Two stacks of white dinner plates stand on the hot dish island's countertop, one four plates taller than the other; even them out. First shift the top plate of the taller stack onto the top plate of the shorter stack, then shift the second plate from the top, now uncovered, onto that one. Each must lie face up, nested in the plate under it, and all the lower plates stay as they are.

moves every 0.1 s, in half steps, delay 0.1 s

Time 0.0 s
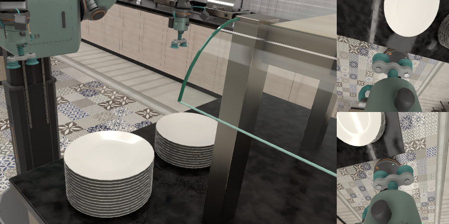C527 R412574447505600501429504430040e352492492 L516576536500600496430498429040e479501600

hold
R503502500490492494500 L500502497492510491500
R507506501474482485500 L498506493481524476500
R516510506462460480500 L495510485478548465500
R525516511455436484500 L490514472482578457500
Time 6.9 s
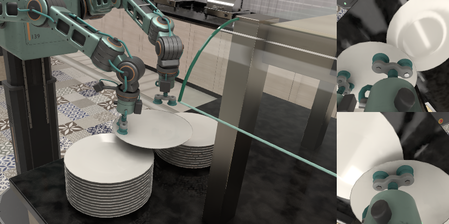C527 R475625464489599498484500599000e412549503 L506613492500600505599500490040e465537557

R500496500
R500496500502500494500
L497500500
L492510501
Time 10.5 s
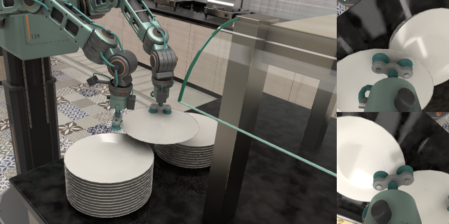C527 R469621462492600499501501600040e410540503 L503625499501600508600499506000e463537556

R457502489501536498500 L524508548494464500500
R455508487500536500500 L524512545497464500500
R457512489498538499500 L524514542498464499500
R457514489498538499500 L525518541496464499500
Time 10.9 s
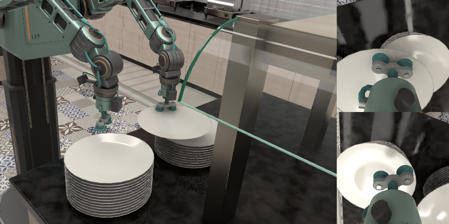C527 R460622459493600502529500596040e406531502 L508628510498600508594500534000e468532561

R458514487498538499500 L527520539494464498500
R457514489500536500500 L525522538495464496500
R463512491501532498500 L523522531497470497500
R473508492501524498500 L518518522497478497500
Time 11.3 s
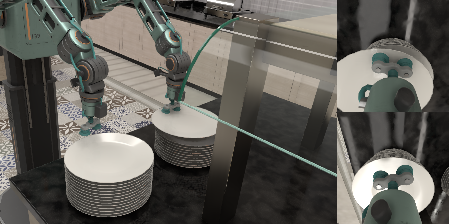C527 R451625457495600503554500584040e402527499 L514633518496600507581499558000e474533565

R483504495500514500500 L511508512497488497500
hold
hold
L500496500495500496500
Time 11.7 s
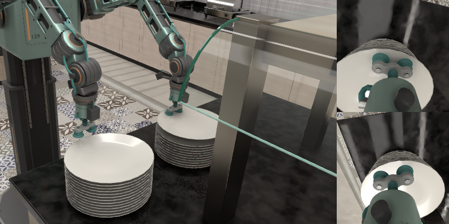C527 R448626456496600503561500579040e400526497 L516635520495600507576500565000e477535567

L500496500495500493500
hold
hold
hold
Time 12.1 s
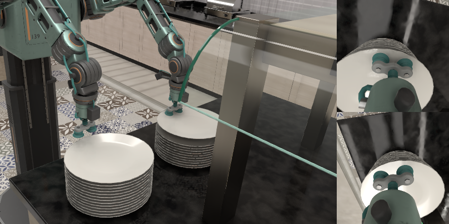C527 R448626456496600503561500579040e400526497 L516635520496600506576499565000e477534567

L500496500495500496500
hold
R497498503
hold
hold
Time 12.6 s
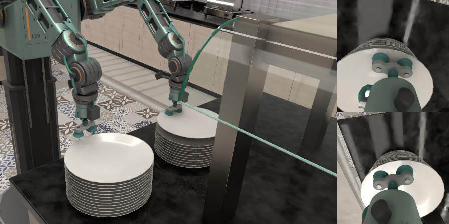C527 R448626456496600503561500579040e400526497 L516635520496600505576499565000e477534567

hold
R503506497 L500506497
R505516494502500501500 L498514496495502496500
R509534492502500504500 L498516496
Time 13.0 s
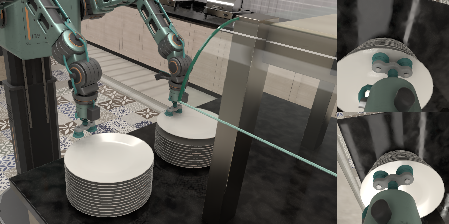C527 R448627456496600503561500579040e400526497 L516637520496600505576499565000e477534567

R512544492502500504460 L501512496
R508536497503500503500 L501508498
R503522497 L500504500
R500512500
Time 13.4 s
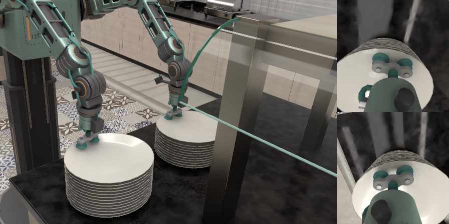C527 R450634454493600506561500579040e402535494 L516639519497600504577500564000e477537566

R499510502 L499506502502500501530
hold
hold
hold
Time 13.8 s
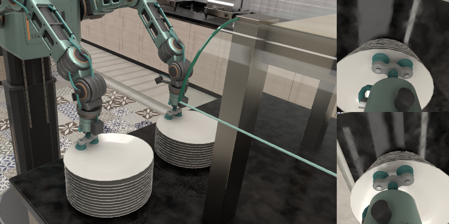C527 R450636454492600505561500579000e403537494 L516639519496600505576500564040e478538566

L500500500500500497500
L500500500
hold
hold
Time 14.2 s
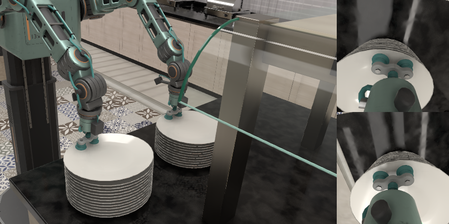C527 R450636454492600505561501579000e403537494 L516640519497600505576499564040e477537566

R500496500 L500492500
R502486501 L498482499
R505476504498494496500 L495464493500506500500
R510466506498486496500 L492450485500514500500
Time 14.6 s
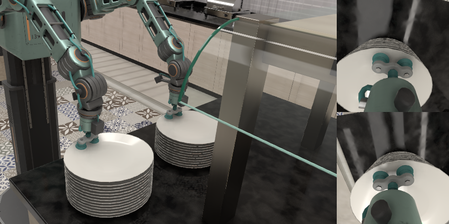C527 R450635454491599506561500580000e403536494 L516637519497600505577499564040e477536566

R518466513498476496500 L486442474500524500500
R526466515497468495500 L481440464499534502500
R532476518497464495500 L478446459499538502500
R534486516498464496500 L479456460500538500500
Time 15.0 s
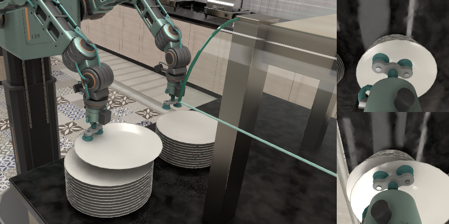C527 R455628457491600504543500590000e404534498 L513625513498600505588500547040e472530565

R536494516498464496500 L478464459500536500500
R538494515500464494500 L478472459500536500500
R539496513500464494500 L478482459500538500500
R542496513498464496500 L478490459499538502500
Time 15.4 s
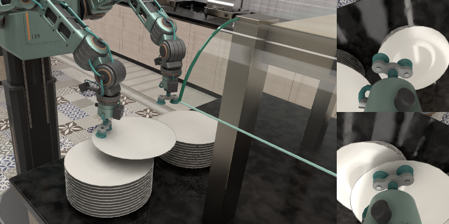C527 R463627461490600501517500599000e408537502 L508618504499600506598499521040e467529561

R545496516500464497500 L478496459499538502500
R546496514501464496500 L481498462500536500500
R537498509500472494500 L484500470500528500500
R524496506500482494500 L486500480500518500500
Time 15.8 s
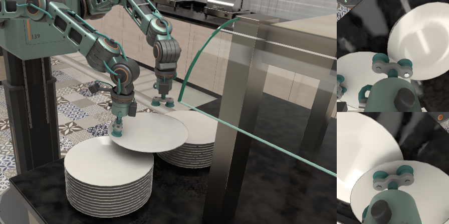C527 R472627464490599499489500599000e411545503 L504617495500600506600500494040e464534557

R512496505 L491498492500510500500
hold
L500498500
hold
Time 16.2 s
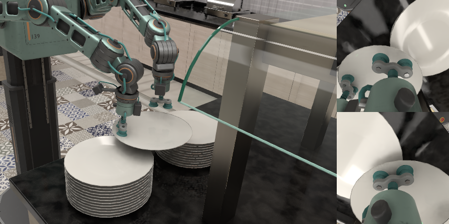C527 R474627465490599497484501599000e412548504 L502617494501600506599500488040e463536556

R501496498502500494500
L499500502
hold
L499500502
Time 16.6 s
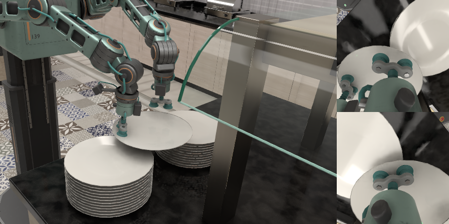C527 R474627464491600498484501599000e412548504 L503617494501600506599500488040e463536556

L496508499
R500496500504500495500 L494518498498500499500
L488534495500500497500
L487546494501500496460
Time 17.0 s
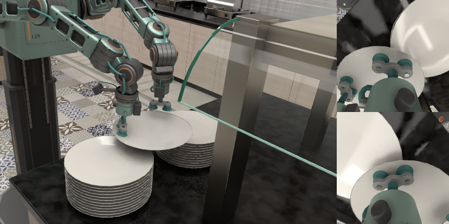C527 R474627464491600499484500599000e412548504 L502620493501600505599499488040e462537556

L488538495500500497500
L496522499
L499514502
L500512503
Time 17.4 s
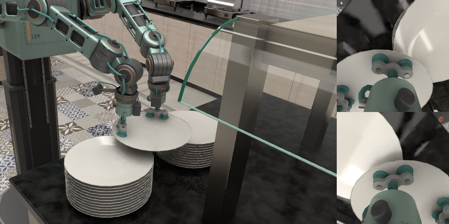C527 R474627464491600498484500599000e412548503 L500627492503600505599498488000e461541554

hold
hold
hold
L500500500
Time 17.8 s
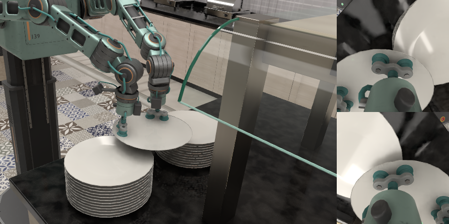C527 R474627465491600497483501599000e412548504 L500628493502600507599499488000e462543554

L500494500
L500490500
R498496499 L500488500
L500488500
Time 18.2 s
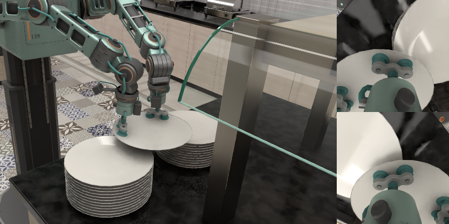C527 R474627465491600498484501599000e412548504 L500627492503600507599498488000e461542553

hold
hold
hold
R498504499500500500530
R498504499
